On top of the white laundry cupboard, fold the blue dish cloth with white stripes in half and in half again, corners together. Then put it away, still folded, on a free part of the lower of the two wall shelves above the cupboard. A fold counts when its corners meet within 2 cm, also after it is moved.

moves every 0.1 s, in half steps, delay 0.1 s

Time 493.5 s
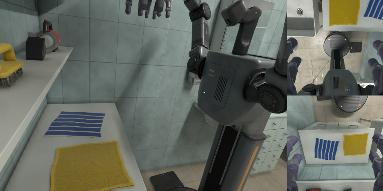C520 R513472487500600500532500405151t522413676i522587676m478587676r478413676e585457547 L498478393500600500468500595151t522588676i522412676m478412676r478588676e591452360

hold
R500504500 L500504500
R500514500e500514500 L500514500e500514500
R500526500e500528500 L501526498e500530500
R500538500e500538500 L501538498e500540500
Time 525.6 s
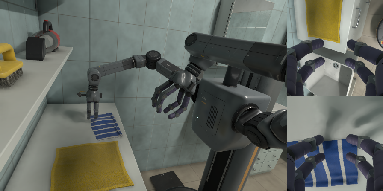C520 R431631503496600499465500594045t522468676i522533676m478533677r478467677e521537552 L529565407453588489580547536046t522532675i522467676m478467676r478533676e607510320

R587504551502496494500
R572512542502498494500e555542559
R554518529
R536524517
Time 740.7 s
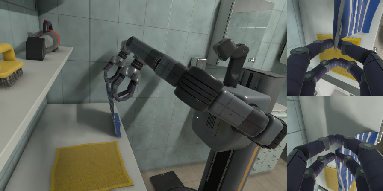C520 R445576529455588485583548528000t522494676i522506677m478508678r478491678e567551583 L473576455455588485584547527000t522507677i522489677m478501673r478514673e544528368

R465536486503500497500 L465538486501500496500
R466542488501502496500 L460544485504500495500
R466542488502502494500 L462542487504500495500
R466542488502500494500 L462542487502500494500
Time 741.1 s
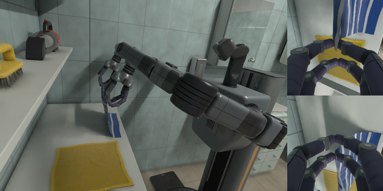C520 R438584527458590486585544528000t522494676i522506677m478507678r478491678e557557581 L465585452459590486585543528000t522507677i522489677m478501673r478514673e542533368

R466542488502500494500 L462542487502500494500
R466542488503500497500 L462542487502500494500
R466542488503500497500 L462542487
R468542489502500494500 L460542485501500496500
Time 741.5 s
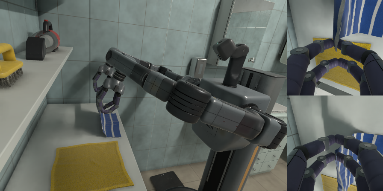C520 R430594524462592487587540529000t522494676i522506677m478508678r478491677e547565578 L457594450463592487587539529000t522507677i522489677m478501673r478514673e540539369

R466540488502500494500 L460540485502500494500
R466542488502500494500 L459542487504500495500
R469540487503500497500 L463540488503500497500
R482522493501500498500 L479524491
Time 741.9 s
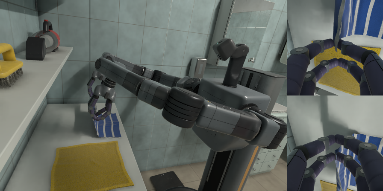C520 R423604522467594488589535530000t522494676i522506677m478508678r478491677e537573572 L448604447467594489589535530000t522507677i522489677m478501673r478514673e537545372

R496504499 L495506496500502500500
hold
L504496501500500500500
hold
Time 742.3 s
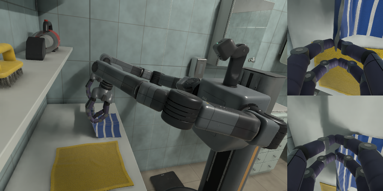C520 R421605521467594489589535530000t522494676i522506677m478508678r478491677e535575570 L446606446467594489589534529000t522507677i522489677m478501673r478514673e537547373

hold
hold
R502500501 L502500501
hold
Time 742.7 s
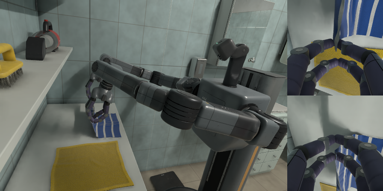C520 R421606521467594489589535530000t522494676i522506677m478508678r478492677e535575570 L446606446468594489589534529000t522507677i522489677m478501673r478514673e537547373

hold
hold
hold
hold
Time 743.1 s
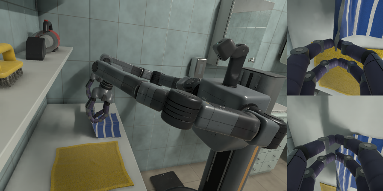C520 R421606521467594489589535530000t522494676i522506677m478508678r478491677e535575571 L446606446468594489589534529000t522507677i522489677m478501673r478514673e537547373

hold
hold
hold
hold
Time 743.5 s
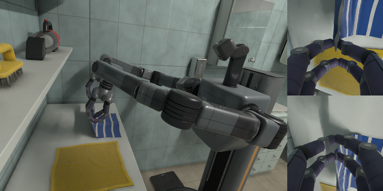C520 R421606521467594489589535530000t522494676i522506677m478508678r478491677e535575571 L446606446468594489589534529000t522507677i522489677m478501673r478514673e537547373

hold
hold
hold
hold
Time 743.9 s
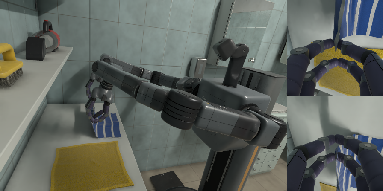C520 R421606521467594489589535530000t522494676i522506677m478508678r478492677e535575571 L446606446468594489589534529000t522507677i522489677m478501673r478514673e537547373

Rm500459474
hold
hold
hold
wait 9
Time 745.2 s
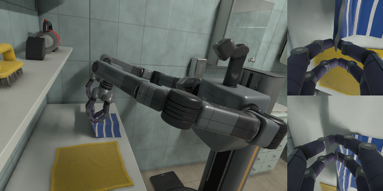C520 R421606521467594489589535530000t522494676i522506677m478508678r478492677e535575571 L446606446468594489589534529000t522507677i522489677m478501673r478514673e537547373

hold
hold
hold
hold
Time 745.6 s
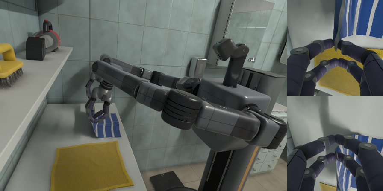C520 R421606521467594489589535530000t522494676i522506677m478508678r478492677e535575571 L446606446468594489589534529000t522507677i522489677m478501673r478514673e537547373

hold
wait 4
R525508508499502504500 L523508506499502504500
R551516514498504512500 L547516513497502510500
R561516517497504513500 L558516514496502515500
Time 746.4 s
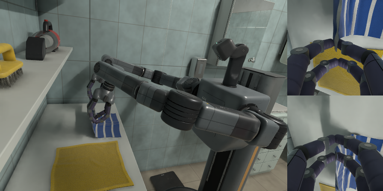C520 R423607522466593489589536529000t522494676i522506677m478508678r478492677e538573573 L448607447467594489589535529000t522507677i522489677m478501673r478514673e537547372

R563514515495504512500 L558514514497504513500
R558520514495504512500e594414528 L552520512497504513500
R554526513495502512500 L548526511497502513500
R550528515494500511500 L544528513497500510500
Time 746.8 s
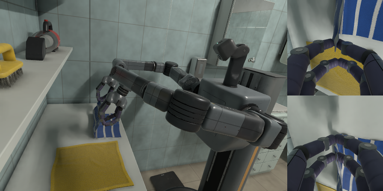C520 R437611526455589488585546525000t522494676i522506677m478508678r478492677e559555582 L461611450455588487585547525000t522507677i522489677m478501673r478514673e539544365

R545530514495500509500 L544530513496500507500
R541532513496500507500 L541532513496500507500
R539534512496500507500 L538534511498500509500
R539536512498500509500 L536536509498500509500
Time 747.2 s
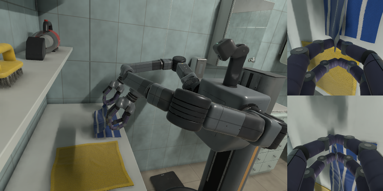C520 R446618529449585486581553524000t522494676i522506677m478508678r478492677e573544583 L470618453448584485581554524000t522507677i522489677m478501673r478514673e539543365

R538534511498500509500 L536534509498500506500
R531532510 L531530510499500504500
R525530508499500502500 L522530508
R519530505 L516530506
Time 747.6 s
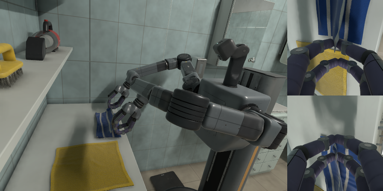C520 R453624531444582485579558523000t522494676i522506677m478508678r478492677e582538582 L477624455445582484578558523000t522507677i522489677m478501673r478514673e539544366

R515528504 L515528504500500500500
R515526504 L517528504
R516526506 L517526504
R510516503 L510514503
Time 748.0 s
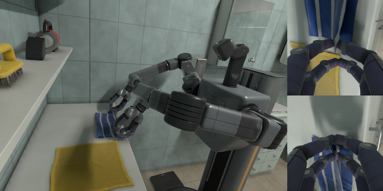C520 R457632532444582484578558522000t522494676i522506677m478508678r478492677e584537581 L481632456444581484578558523000t522507677i522489677m478501673r478514673e538546368

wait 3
L500500500
hold
R501498498
hold
hold
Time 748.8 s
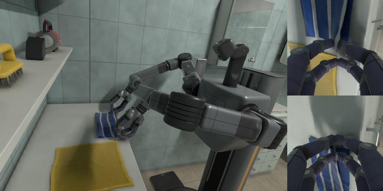C520 R458633532444582484579558522000t522494676i522506677m478508678r478492677e584537581 L481633457444581484578558523000t522507677i522489677m478501673r478514673e538546368

R500498500
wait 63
R500498500 L500498500
R500496500t500519489i500469481m500468480r500531482 L500496500t500479487i500532481m500519487r500478489
R500492500t500499496i500495493m500493492r500506493 L500492500t500500495i500508493m500496498r500496497
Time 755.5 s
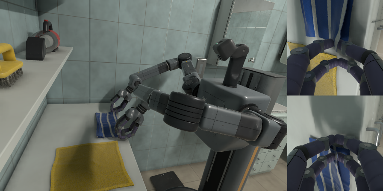C520 R458633532444582484579558522000t522494676i522506677m478508678r478492677e584537581 L481633457444581484578558523000t522507677i522489677m478501673r478514673e538546368

R503490500t500479499i500520498m500518497r500482498 L501490498t500520499i500485498m500473503r500514502
R509486502i500526500m500524499r500475500 L510486500t500523500i500478500m500471504r500519503
R517484504t500480502m500525501r500473502 L517482504t500522501i500476502m500475503
R522482505m500513501r500487501 L521482507t500509500i500488501m500487501
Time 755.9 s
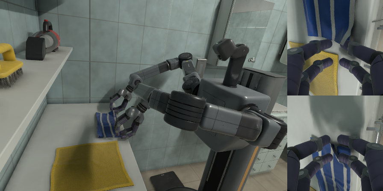C520 R459630532444582484579558522023t522477675i522520675m478521675r478480675e586536581 L482631457444582484578558523025t522524676i522479675m478481675r478523675e538545368

R521480507m500503500r500496500 L522482508t500502500i500496500
R519476505r500501500 L521476507
R519470505i500501500e534500497 L519470505
R518458507e539500496 L517460504
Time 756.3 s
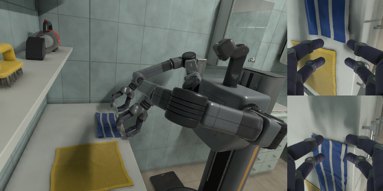C520 R463627534444582485578558523044t522468676i522531676m478533676r478467676e592533580 L486627458444581484578558523046t522533676i522467676m478468676r478532676e539543368

R515454504 L515454504
R509470502 L507468504
hold
hold
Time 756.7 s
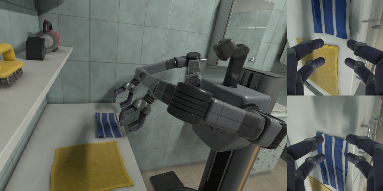C520 R466618535444582485578558523045t522468676i522532676m478533676r478468676e599533579 L490618459444581484578558523046t522532676i522468676m478468676r478532676e540539368

hold
hold
R501498498
R501498498 L501498498
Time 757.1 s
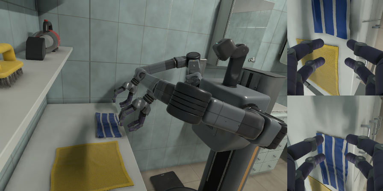C520 R466618535445582484579558522045t522468676i522532676m478533676r478468676e599533579 L489618459444582484578558523046t522532676i522468676m478468676r478532676e540539368

L501498498
R500498500
hold
hold
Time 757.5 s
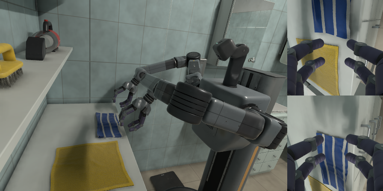C520 R466618535444582484579558522045t522468676i522532676m478533676r478468676e599533579 L490618459444581484578558523046t522532676i522468676m478468676r478532676e540539367

hold
L462510508501500496500
L425520516499500492500
L409524518500500490500
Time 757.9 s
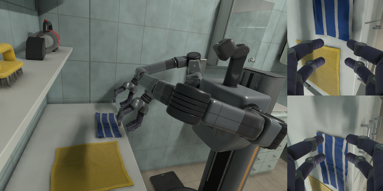C520 R467617535444582485578558522045t522468676i522532676m478533676r478468676e599533579 L484619460446583484579556523045t522532676i522468676m478468676r478532676e539540368

L408524520502500491500
L409522518502500491500
L416522516502500491500
L435526509
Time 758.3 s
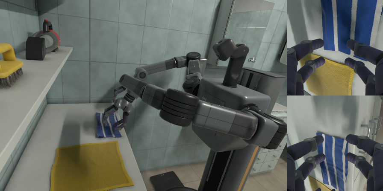C520 R466618535444582485579558522045t522468676i522532676m478533676r478468676e599533579 L467624464452586484583550524045t522532676i522468676m478468676r478532676e536548377

L455530501501502498500
L470528496
L476522491
L478514492
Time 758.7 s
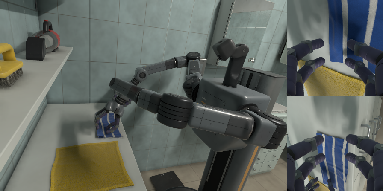C520 R466618535444582485579558522045t522468676i522532676m478533676r478468676e599533579 L455631465455588484585548524045t522532676i522468676m478468676r478532676e534553383

L478504492
L478500492
L479500493
hold
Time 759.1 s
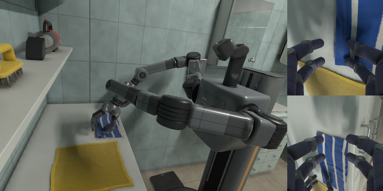C520 R466618535444582484579558522045t522468676i522532676m478533676r478468676e599533579 L450632463455588485585548524045t522532676i522468676m478468676r478532676e534555384

hold
hold
hold
L490500497
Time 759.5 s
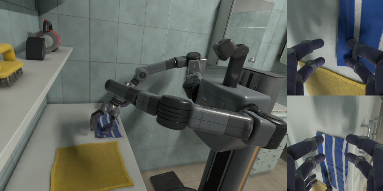C520 R466618535444582484579558522045t522468676i522532676m478533676r478468676e599533579 L449632463455588485585548524045t522532676i522468676m478468676r478532676e534555384

L479500493
L476500491
L478500492
L487498494
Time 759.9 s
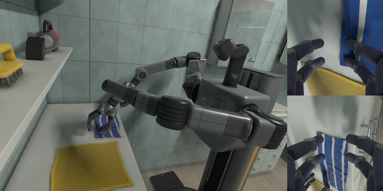C520 R466618535444582484579558522045t522468676i522532676m478533676r478468676e599533579 L445632461455588485585548524045t522532676i522468676m478468676r478532676e534556385

hold
hold
L500500500
hold
L497506500500498500500
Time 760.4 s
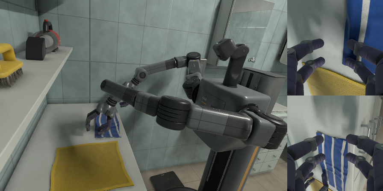C520 R466618535444582484579558522045t522468676i522532676m478533676r478468676e599533579 L444632461455588485585548524045t522532676i522468676m478468676r478532676e534557385

L496508499
L498506499
hold
L498502499
hold
